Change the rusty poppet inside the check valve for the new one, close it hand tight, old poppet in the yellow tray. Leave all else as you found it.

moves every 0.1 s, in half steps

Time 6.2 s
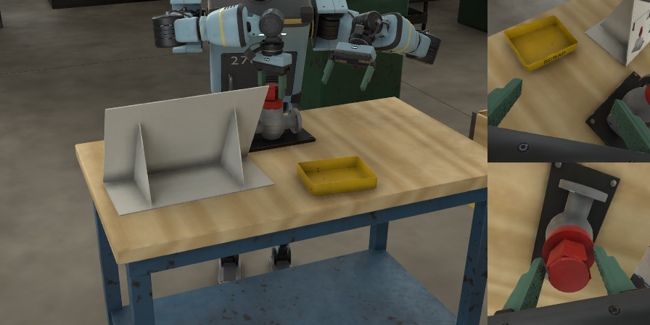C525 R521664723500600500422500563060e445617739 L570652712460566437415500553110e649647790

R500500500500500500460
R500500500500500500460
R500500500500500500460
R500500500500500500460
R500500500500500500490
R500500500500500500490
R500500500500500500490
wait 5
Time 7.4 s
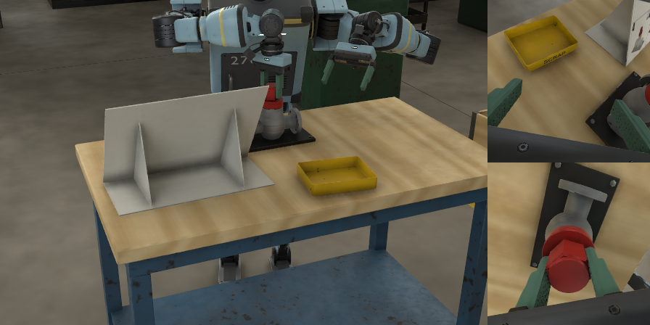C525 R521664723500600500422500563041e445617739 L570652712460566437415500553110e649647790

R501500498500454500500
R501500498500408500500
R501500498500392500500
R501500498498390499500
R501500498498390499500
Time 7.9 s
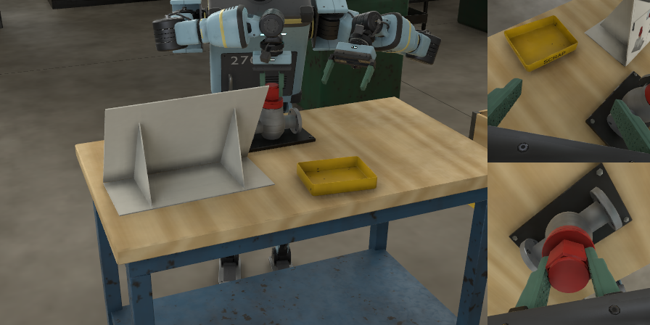C525 R521664723500600500400500493041e446620739 L570652712460566437415500553110e649647790

R501500498499390498500
R501500498499390498500
R501500498499390498500
R501500498499390498500
R501500498499390498500e498504499
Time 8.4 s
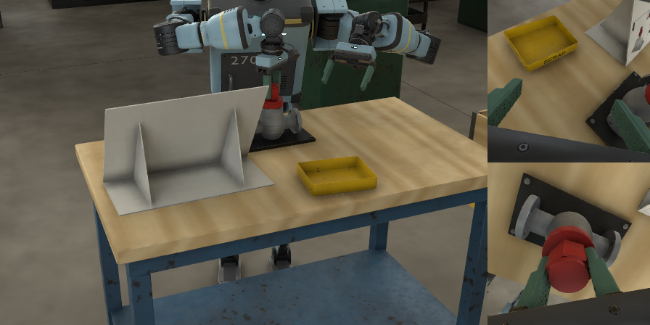C525 R521664723499600500456500410041e446622738 L570652712460566437415500553110e649647790

R501500498499390498500
R501500498499390496500
R501500498501388498500
R501500498501388498500
R501500498501390498500e496496501
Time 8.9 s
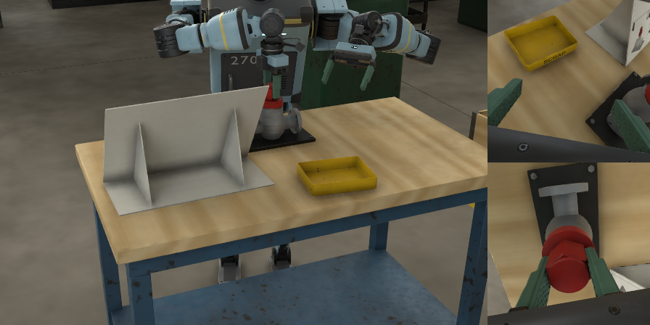C525 R521664723499600500555500417041e447624738 L570652712460566437415500553110e649647790

R501500498501390498500e495478503
R501500498501390498500
R501500498501390498500
R501500498501390498500
R501500498501390498500
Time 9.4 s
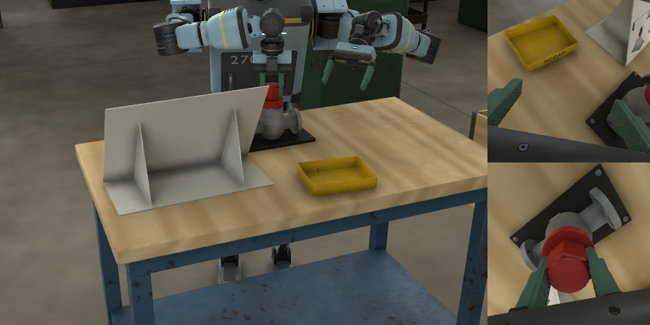C525 R521663723499600500600501506041e446623738 L570652712460566437415500553110e649646790

R501500498501390498500
R501500498501390498500
R501500498501390498500
R501500498501398498500
R501500498501436498500
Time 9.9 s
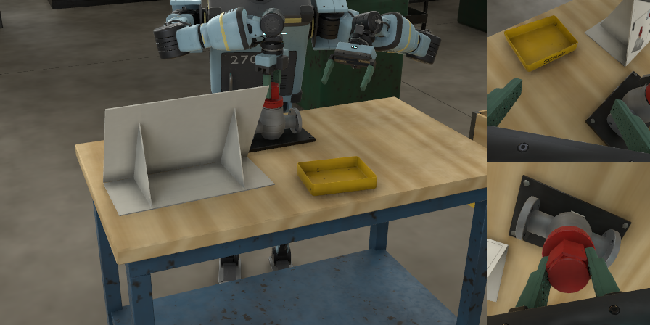C525 R521663723499600500548501588041e447625738 L570652712460566437415500553110e649646790

R501500498501476498500
hold
hold
R501500498501502498519
Re496494501
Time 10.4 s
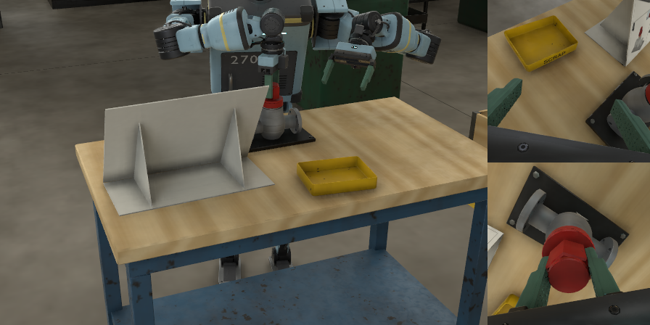C525 R521663723499600500538501592041e447625738 L570652712460566437415500553110e649646790

hold
hold
R501500502501508498500
R501500502500544500500
R500500500502584501500
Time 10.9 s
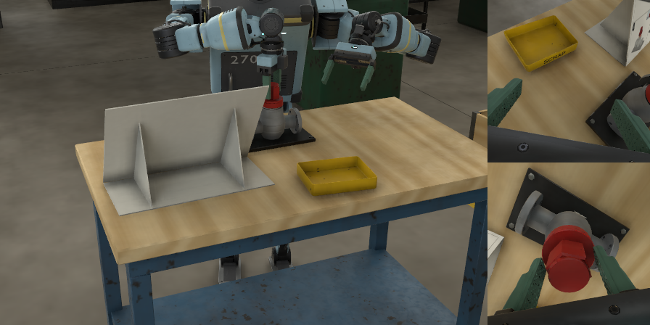C525 R521663723500600500551500586060e446624738 L570652712460566437415500553110e649646790

R500500500502604501500
R500500500500606500500
R500500500500606500500
R500500500502606501500
R500500500502606501500e498488501
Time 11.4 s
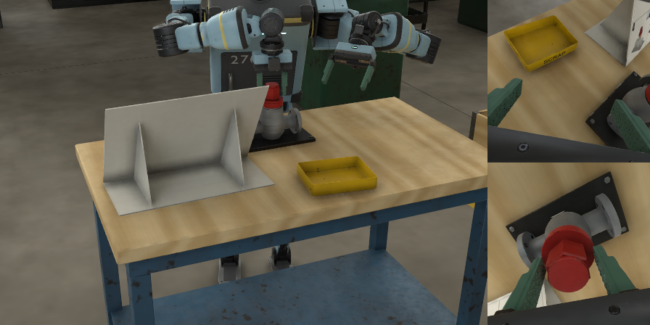C525 R521663723500600500600500504060e446623738 L570652712460566437415500553110e649646790

R500500500500606500500
R500500500500606500500
R500500500502606501500
R500500500502608501500
R500500500500608500500
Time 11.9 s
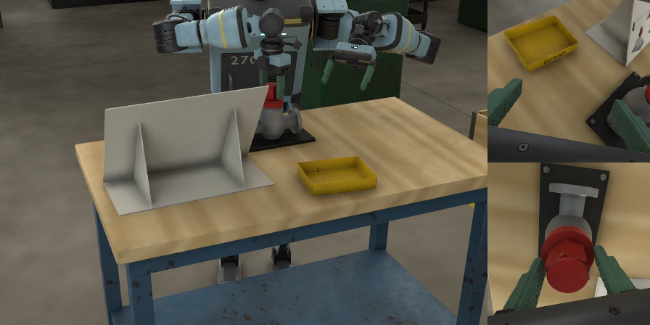C525 R521663723500600501557500418060e446620739 L570652712460566437415500553110e649646790

R500500500500606500500
R500500500500606500500e501484502
R500500500500606500500
R500498500502606501500
R500500500502606501500
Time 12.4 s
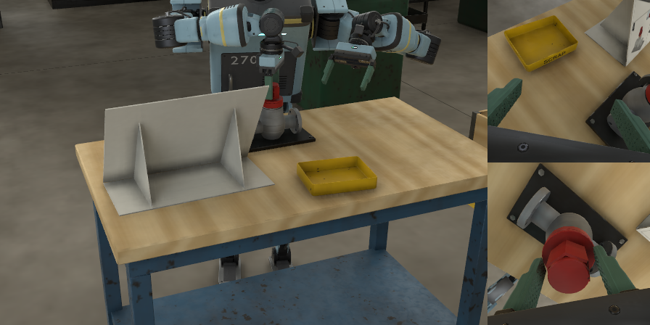C525 R521663723500600500461500408060e445617739 L570652712460566437415500553110e649646790

R500500500500606500500
R499500502500606500500
R500500500502608501500
R500500500502608501500e501480504
R500500500500606500500
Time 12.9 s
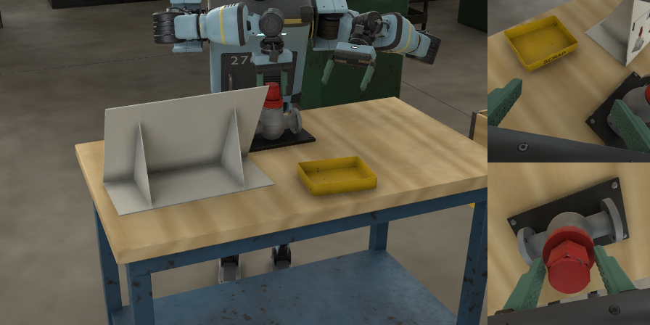C525 R521663723500600500401500484060e445614740 L570652712460566437415500553110e649647790

R500500500500606500500
R500498500502606501500
R500500500502606501500
R500500500500598500500
R500500500500562500500
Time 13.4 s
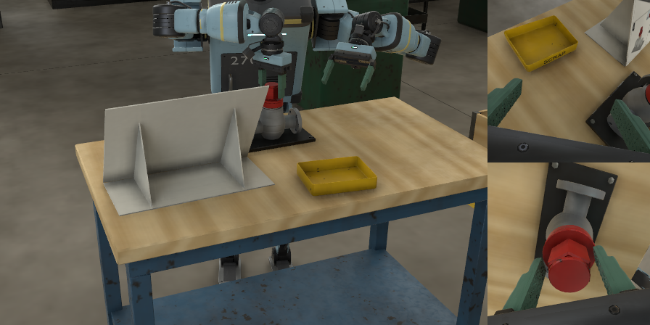C525 R521663723501600500432501573060e445610741 L570652712460566437415500553110e649647789

R500500500502522501500
hold
R500500500500500500460
R500500500500500500460
R500500500500500500460
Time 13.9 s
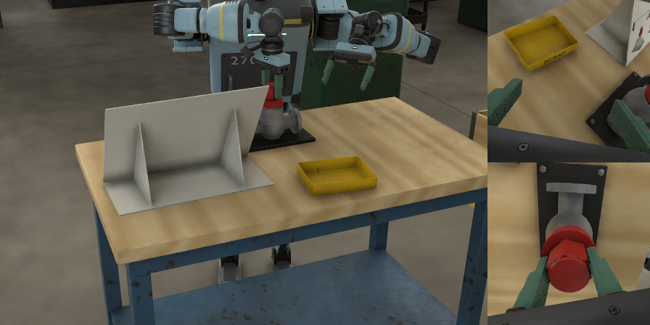C525 R521663723500600500440500580041e445610741 L570652712460566437415500553110e649647789

R501500498500500500460
R501500498500492500500
R501500498498454499500
R501500498498414499500
R501500498498398499500
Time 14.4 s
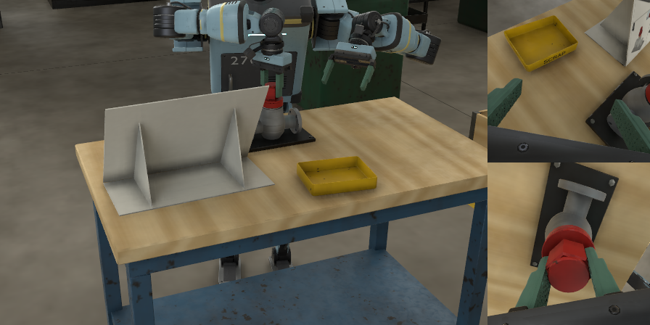C525 R521663723500600501417500556041e445611740 L570652712460566437415500553110e649647789

R501500498498394499500
R501500498499392498500e501506498
R501500498499394498500
R502500499499394498500
R502500499499392498500
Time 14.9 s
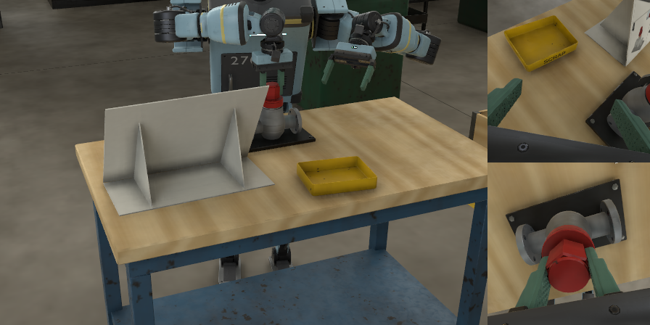C525 R520663723499600501408499460041e446614740 L570652712460566437415500553110e649647789

R502500499499392498500
R502500499499394496500
R502500499499394496500
R502500499499394496500
R502500499501394496500
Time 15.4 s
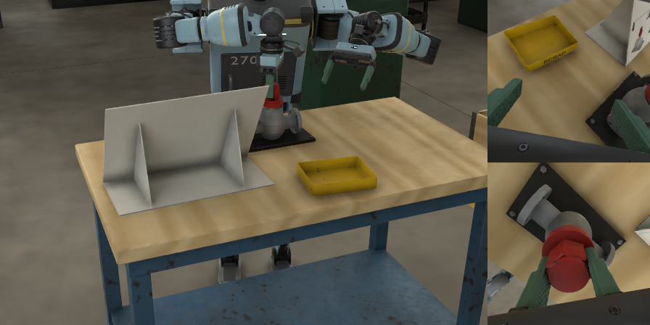C525 R520663723499600500485500401041e446618739 L570652712460566437415500553110e649647789

R502500499501392496500
R502500499501392496500e496506499
R502500499501394498500
R502500501501394498500
R502500501501394498500
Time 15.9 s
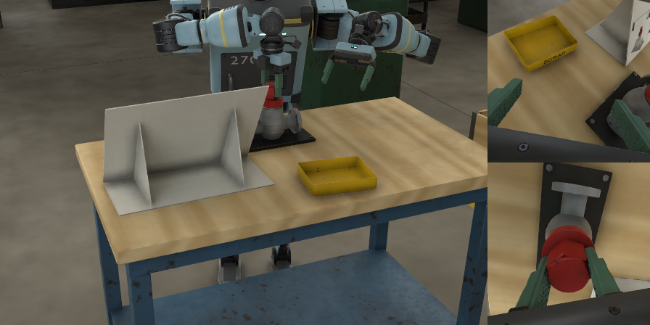C525 R520663723499600500575500434041e446620738 L570652712460566437415500553110e649646790

R502500501501392498500
R502500501501392498500
R502500501501394498500
R500500500501394498500
R500500500501394498500
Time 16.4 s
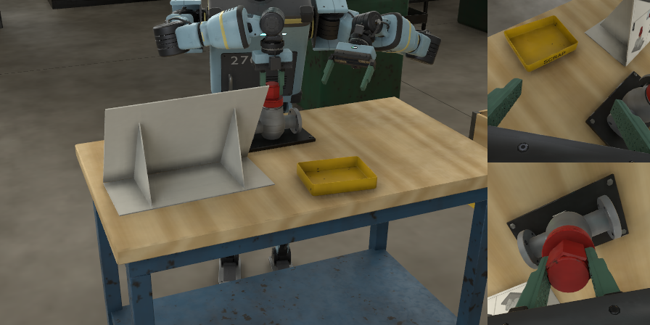C525 R521663723499600500596501529041e447623738 L570652712460566437415500553110e649646790

R500500500501394498500
R500500500501392498500e500498500
R500500500501400498500
R500500500501438498500
hold
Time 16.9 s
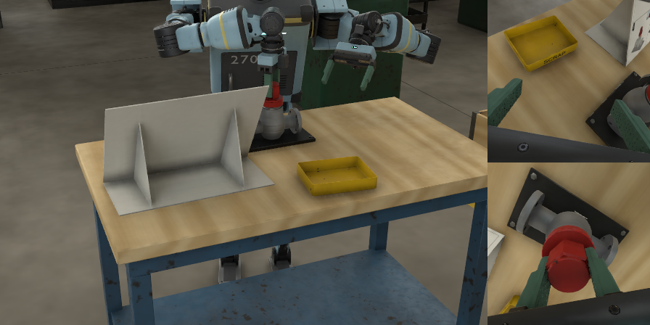C525 R521663723499600500540500592041e447624738 L570652712460566437415500553110e649646790

hold
R500500500501500498500
R500500500501500498519
hold
hold
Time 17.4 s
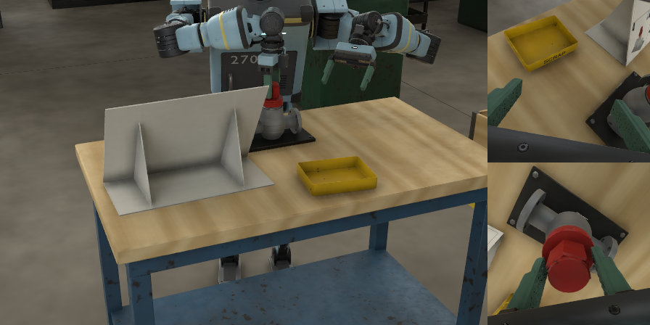C525 R521663723500600500539500592060e447624738 L570652712460566437415500553110e649646790

hold
R500500500500508500500
R500500500500544500500
R500500500502584501500e499480502
R500500500502602501500e495468503
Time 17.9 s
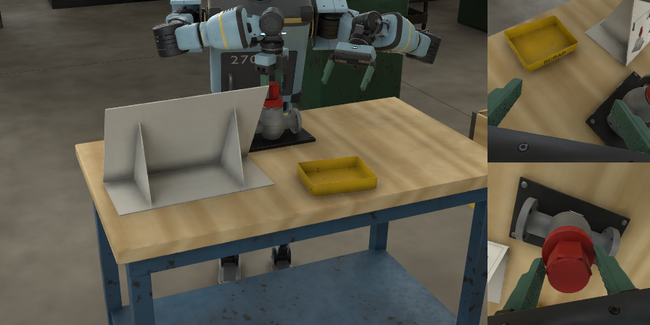C525 R521663723500600500566500575060e446622738 L570652712460566437415500553110e649646790

R500498500500606500500
R500500500500606500500
R500500500500606500500
R500500500502608501500
R500500500502608501500e497484503
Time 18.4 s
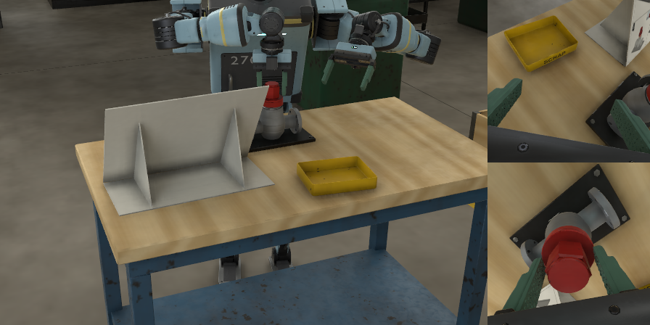C525 R521663723500600500599500484060e446618739 L570652712460566437415500553110e649647790

R500500500500606500500
R500500500500606500500
R500500500502606501500
R501500498500606500500
R500500500500606500500
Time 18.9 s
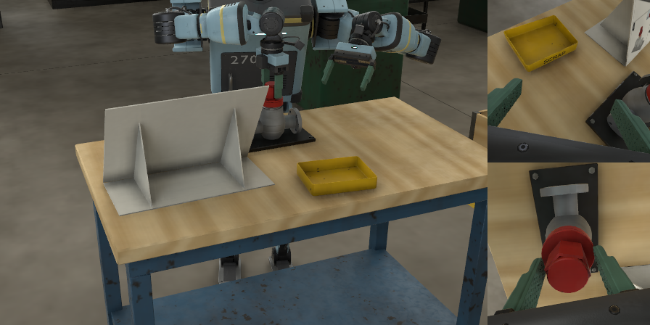C525 R521663723500600500539500408060e445615740 L570652712460566437415500553110e649646790

R500500500500606500500e501482504
R500500500502606501500
R502498501502606501500
R500498500500606500500
R500500500500606500500
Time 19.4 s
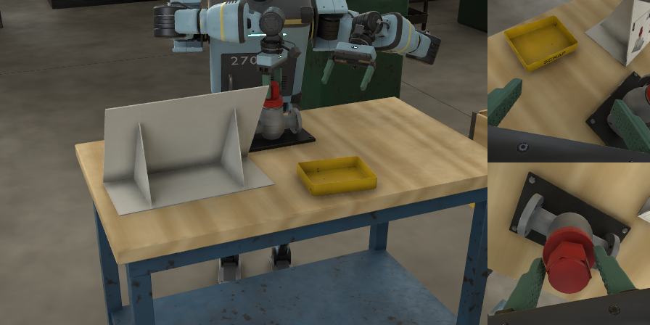C525 R521663723500600500444500417060e445611741 L570652712460566437415500553110e649647789

R500500500500608500500
R500500500502608501500
R500500500502606501500
R500500500500606500500
R499500502500606500500
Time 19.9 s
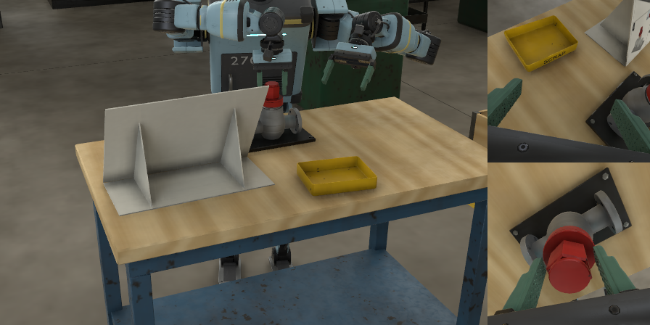C525 R521663723501600500400501504060e445607742 L570652712460566437415500553110e649647789

R499500502502606501500
R500500500502606501500
R501500498501598502500
R502500501500562500500
R502500501500522500500
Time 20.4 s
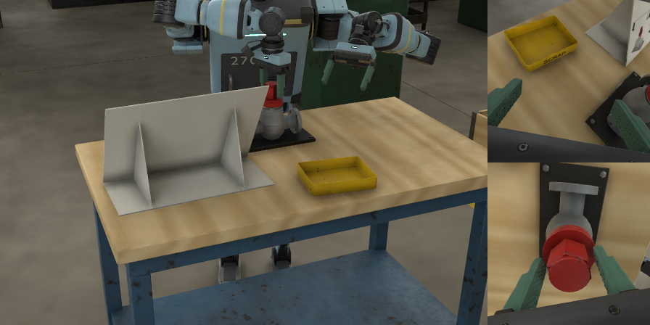C525 R521663723500600500438500579060e446603743 L570652712460566437415500553110e649647789

hold
R500500500500500500460
R500500500500500500460
R498500499500500500460
R500500500500498500460
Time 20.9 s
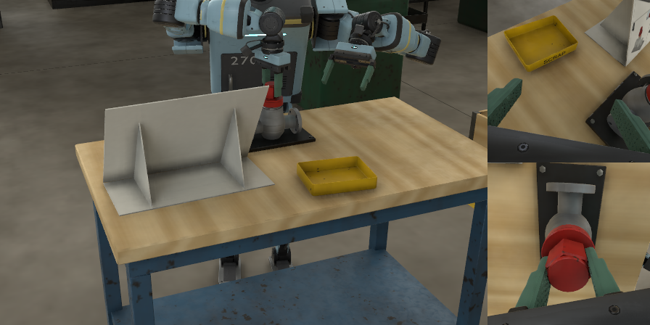C525 R521663723500600500440500580041e446603743 L570652712460566437415500553110e649647789

R501500498500498500490
R501500498500500500490
R501500498500494500490
R501500498500456500500
R501500498498414499500
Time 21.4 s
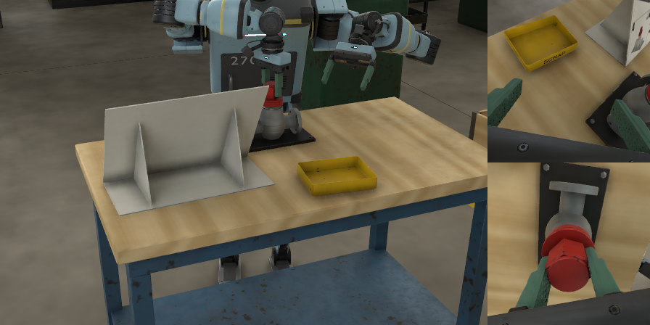C525 R521663723500600500429500571041e446604743 L570652712460566437415500553110e649647789

R501500498498396499500
R501500498498392499500e497514495
R501500498499392498500
R501500496499392498500
R503500497499392498500
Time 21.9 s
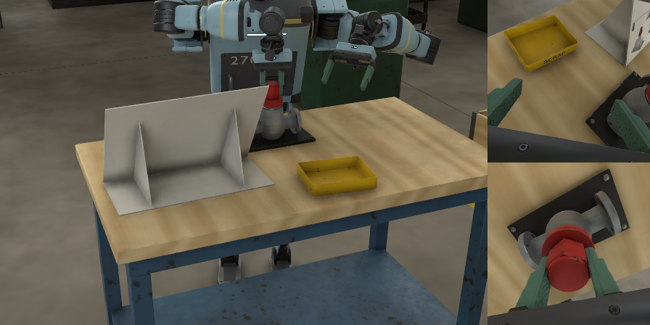C525 R520662723499600501402499479041e446608741 L570652712460566437415500553110e649647790

R503500497499394498500
R503500497499394498500
R503500497499392496500e495514496
R503500497499392496500
R502500499499392496500
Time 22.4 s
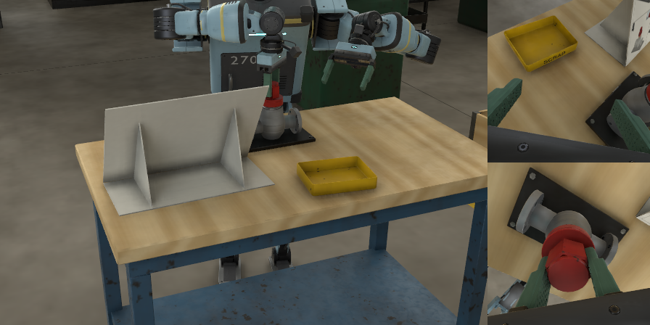C525 R520662723499600500465500406041e446613740 L570652712460566437415500553110e649646790

R504500499501394496500
R504500499501394498500
R504500499501392498500
R504500499501392498500e501510498
R504500501501394498500
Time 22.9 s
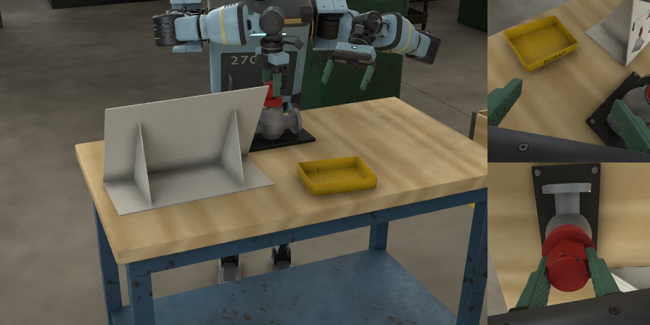C525 R520662723499600500561500421041e446616739 L570652712460566437415500553110e649646790

R504500501501394498500
R502500501501392498500
R502500501501392498500
R502500501501392498500
R502500501501394498500e501504498
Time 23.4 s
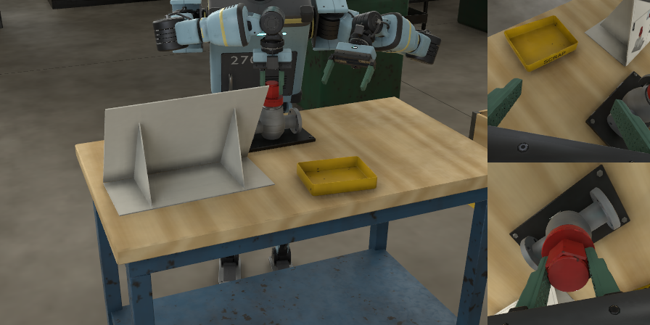C525 R521662723499600499600501509041e446620739 L570652712460566437415500553110e649646790

R501500502501394498500
R499500502501394498500
R499500502501392498500
R500500500501400498500
R500500500501438498500
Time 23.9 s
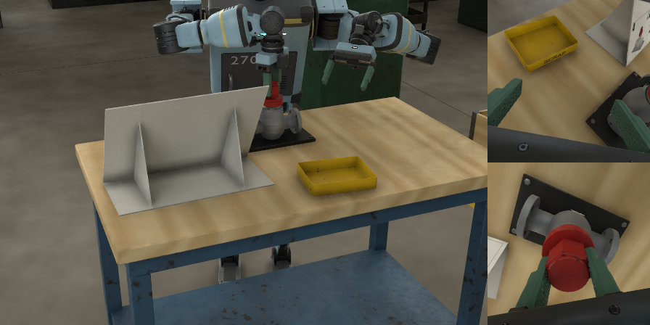C525 R521662723500600500547500588041e446622738 L570652712460566437415500553110e649646790

hold
hold
hold
R498500499501500498519
hold
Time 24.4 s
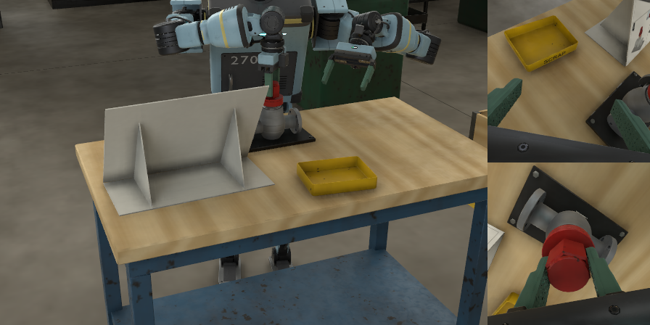C525 R521662723500600500539500592050e446622738 L570652712460566437415500553110e649646790

hold
hold
R502500501502522501500
R502500501502562501500
R500500500500590500500
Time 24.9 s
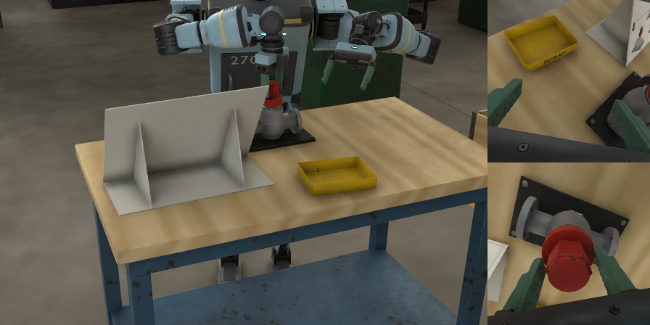C525 R521662723500600500565500576060e446622738 L570652712460566437415500553110e649646790

R500500500500600500500e498486501
R500500500502602501500
R500500500502602501500
R500498500500600500500
R500500500500600500500
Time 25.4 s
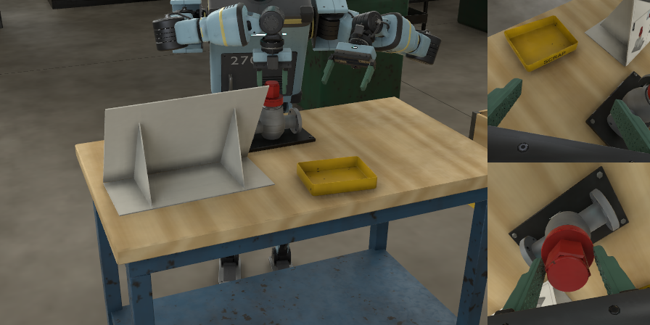C525 R521662723500600500600500491060e446619739 L570652712460566437415500553110e649647790

R499500502502600501500
R500500500502600501500
R500500500500600500500e497484503
R500500500500600500500
R500500500500602500500
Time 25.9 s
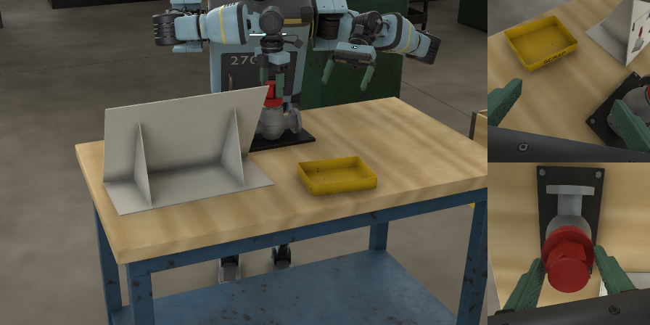C525 R521662723500600500551500414060e445616739 L570652712460566437415500553110e649647790

R500500500500602500500
R500500500502600501500
R500500500502600501500
R500500500500600500500e501480504
R500500500500600500500
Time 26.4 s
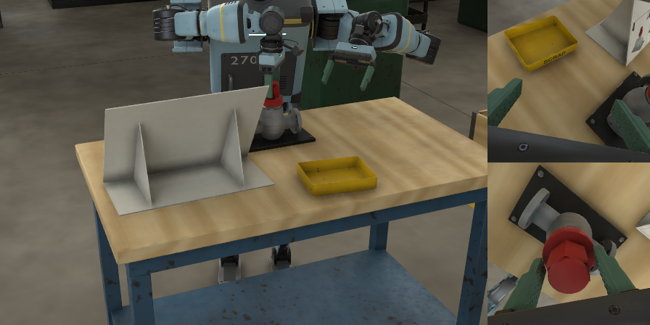C525 R521662723500600500459500409060e445613740 L570652712460566437415500553110e649647790

R500500500500600500500
R500500500502600501500
R500500500502600501500
R500500500500602500500
R500500500500578500500
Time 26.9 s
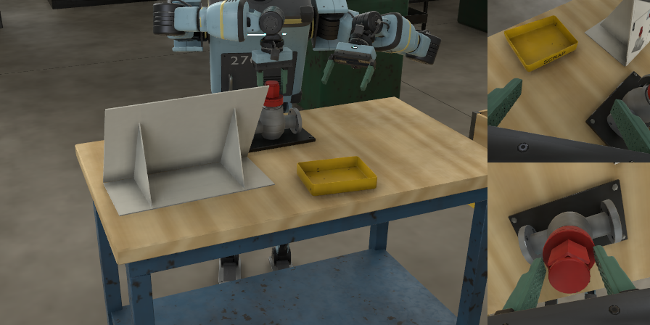C525 R521662723500600500402500478060e445609741 L570652712460566437415500553110e649647790

R500498500500538500500
hold
hold
R500500500500498500460
R500500500500498500460
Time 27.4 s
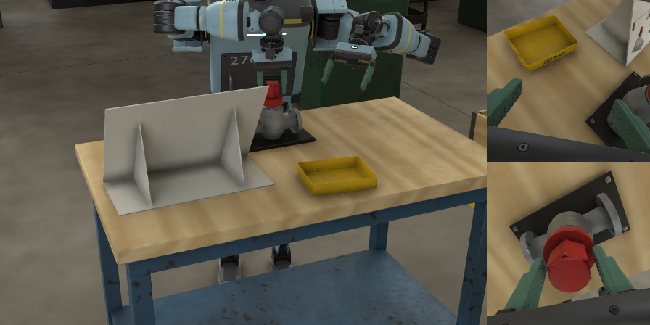C525 R521662723500600500401500487050e445608741 L570652712460566437415500553110e649647790

R500500500500500500460
R500500500500500500460
R502500501500500500490
R502500501500500500490
R502500501500476500490
R502500501500432500500e501506498
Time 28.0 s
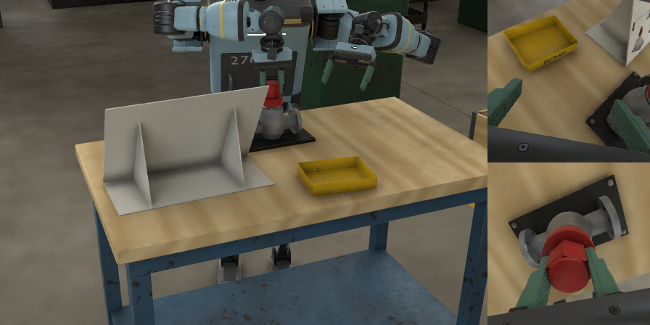C525 R521662723500600500404500474041e445609741 L570652712460566437415500553110e649647790

R502498501500400500500
R502498501500390500500
R500498500500390500500
R500498500499390498500
R500496500499390498500
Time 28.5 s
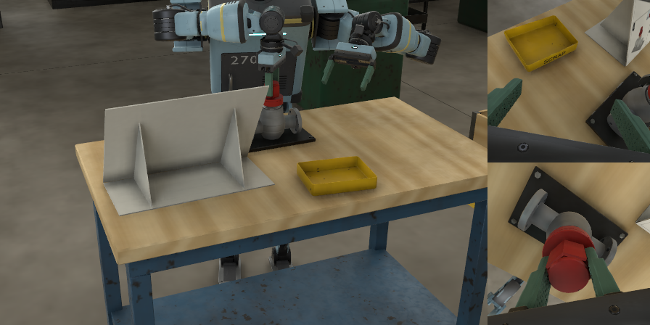C525 R521662723500600500473500404041e445613740 L570652712460566437415500553110e649646790

R500496500499390498500e501506498
R500496500499392498500
R500496500501392498500
R501494498501390498500
R501494498499390498500
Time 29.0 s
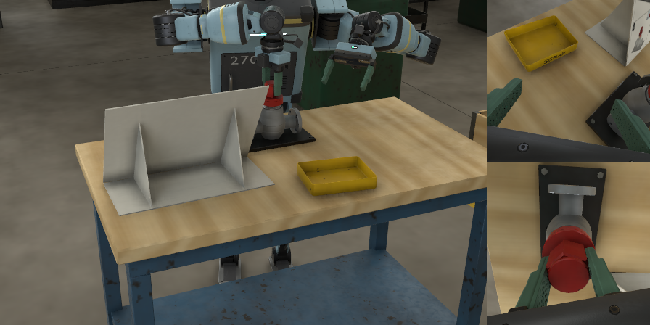C525 R521662723499600500569500427041e446616739 L570652712460566437415500553110e649646790

R501494498499390498500
R501494498501390498500
R501494498499392498500e502504499
R501492498499392498500
R501492498501390498500
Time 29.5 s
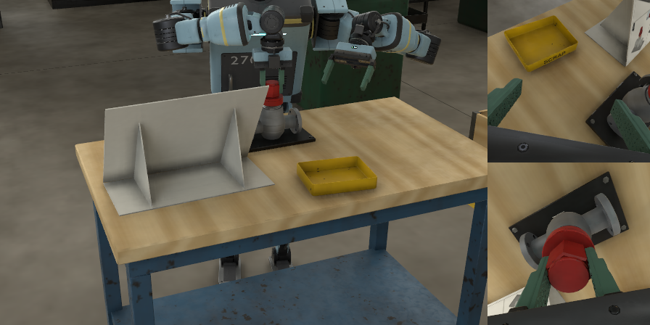C525 R521661723499600500598501522041e446619739 L570652712460566437415500553110e649646790

R501492498501390498500
R501492498501416498500
R500498500500460500500
R500500500500490500500
hold
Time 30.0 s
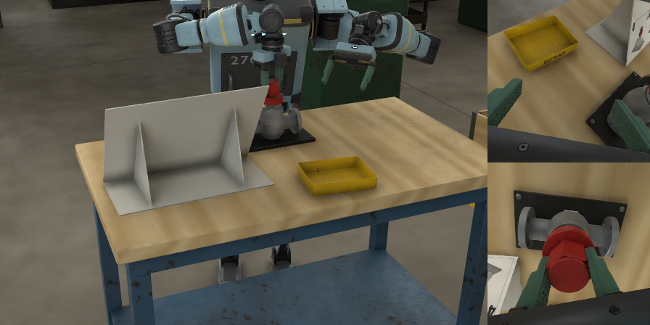C525 R521661723500600500576500565041e446621738 L570652712460566437415500553110e649646790

hold
R500488500 L488498505500502500460
R500474500e501476504 L471494508500506500460e498500491
R500452500e502450509 L446490516500512500460e479504465
R495436495500504500500e501442513 L423486522500516500460e470508450
